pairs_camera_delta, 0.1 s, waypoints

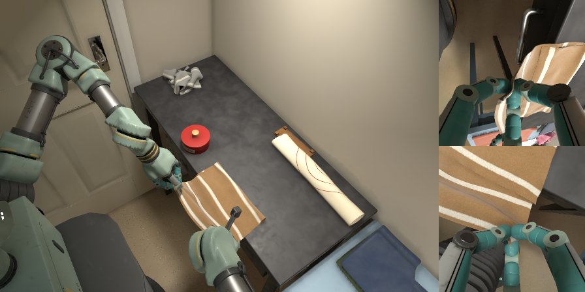R 4 260 857, 7 25 97, 50 83 -25, 0, tips 0 -8 145, 7 3 145, -8 4 145. L -125 113 955, 37 60 70, 35 -79 50, 0, tips 0 9 145, 8 -5 145, -5 -1 144. Base. Camera 1732, 2 -60 -80

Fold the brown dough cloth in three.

R: position x=+15 y=-17 z=-6 rotation rx=-1.0 ry=+0.7 rz=+1.2 grip=-1 thumb thumb_x=+0 thumb_y=+13 thumb_z=-7 index index_x=-16 index_y=-8 index_z=-11 middle middle_x=+16 middle_y=-9 middle_z=-11 | L: position x=+20 y=-24 z=-7 rotation rx=+0.4 ry=-2.8 rz=-1.1 thumb thumb_x=+0 thumb_y=-11 thumb_z=-7 index index_x=-17 index_y=+10 index_z=-11 middle middle_x=+15 middle_y=+6 middle_z=-10 | base forward=+0 left=+0 turn_left=+0.0
